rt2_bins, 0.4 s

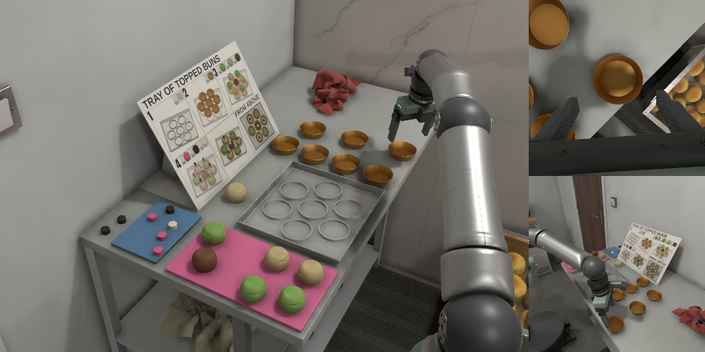R 447 -629 84, 16 -10 -98, -55 -83 0, 94. Base. Camera -30 603 863, 50 -63 -59, -78 -62 0

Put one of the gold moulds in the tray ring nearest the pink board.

0 139 121 102 127 126 122 37 128 128 128
